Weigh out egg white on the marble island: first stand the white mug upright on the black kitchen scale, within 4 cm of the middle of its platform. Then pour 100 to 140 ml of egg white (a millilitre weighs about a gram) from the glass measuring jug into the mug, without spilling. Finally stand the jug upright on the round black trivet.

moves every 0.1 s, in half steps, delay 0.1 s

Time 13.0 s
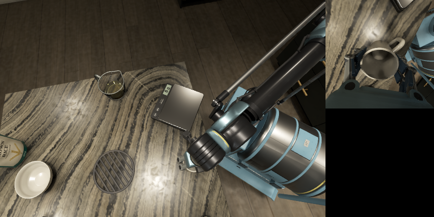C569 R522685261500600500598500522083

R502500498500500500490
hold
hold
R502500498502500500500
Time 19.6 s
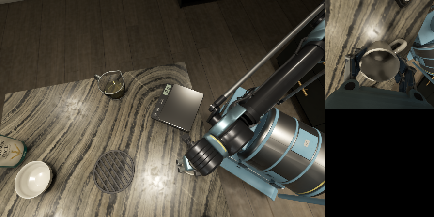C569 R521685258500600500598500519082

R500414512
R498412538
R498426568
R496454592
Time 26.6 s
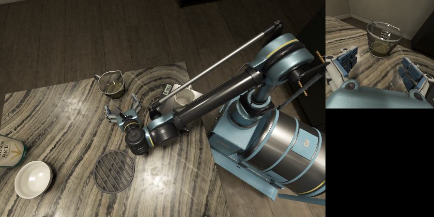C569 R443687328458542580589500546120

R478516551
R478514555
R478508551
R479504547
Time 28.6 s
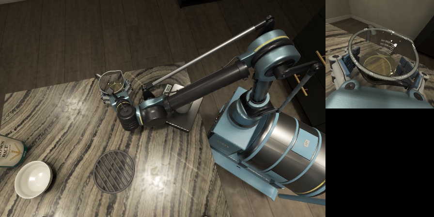C569 R432691350457542580588501547111

hold
hold
R502482498
R502464498
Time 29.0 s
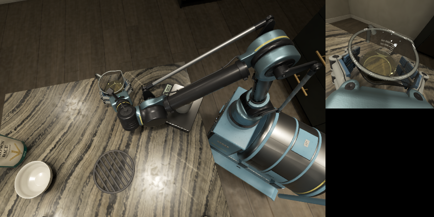C569 R432691350457542580588501547111

R509434491
R519414481502498502500
R542412460502496502500
R561432442502494502500
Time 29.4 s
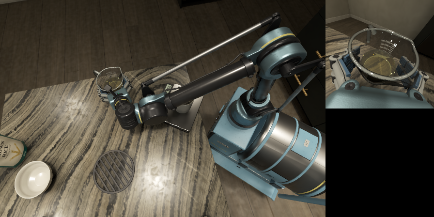C569 R434678348457543579588500548111

R575458428502494500500
R580480423502494500500
R583490419500494500500
R585494420500494500500
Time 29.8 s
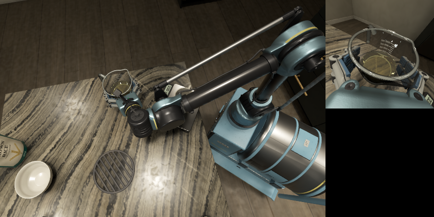C569 R449672334453542578586500552111

R583492419500492500500
R583494419500492500500
R585492420500494500500
R583494419500494500500
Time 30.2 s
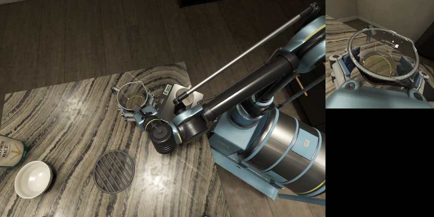C569 R466671319449542575583500556111

R583494419500494500500
R583494419500494500500
R583494419500494500500
R583494419500494500500
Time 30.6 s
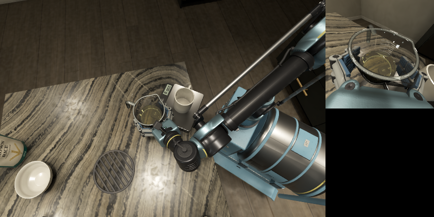C569 R483670303446542572580500560111

R578494425500494500500
R571494432500494500500
R554496448500496500500
R538496463500496500500
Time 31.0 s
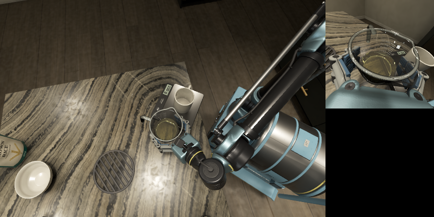C569 R498670289442542570577500564111

R519498481
hold
hold
hold
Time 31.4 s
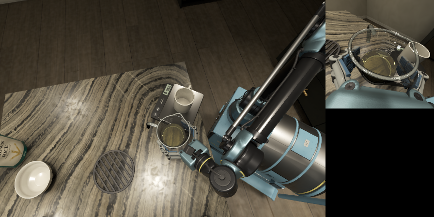C569 R501670286442543569576500565111

hold
R502492498495500503500
R504488501491500505500
R505482505483500506500
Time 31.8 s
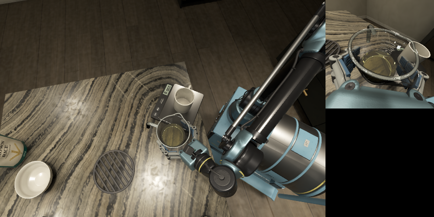C569 R501670286441543568576502564111

R508478511476500509500
R511472520470500512500
R514468526466500513500
R516466531464500513500
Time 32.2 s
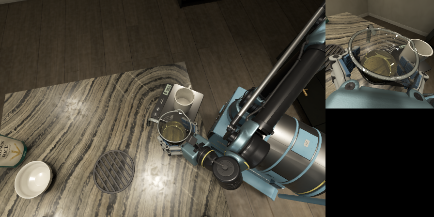C569 R502666289439552560576518562111

R517468533463500515500
R517468533463500515500
R516470531463500515500
R512470526466500513500
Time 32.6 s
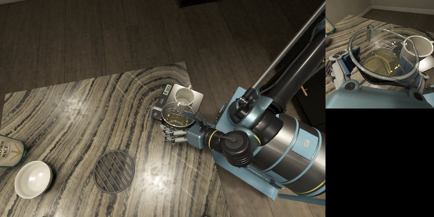C569 R504661296434560545574540554111

R511472522466500513500
R510474514468500513500
R509476507472500512500
R506480503476498511500
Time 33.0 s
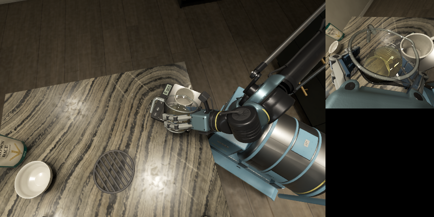C569 R506656300429564530570558542111

R504484501478498509500
R504488501483500508500
R504488499487500506500
R504490499489500504500
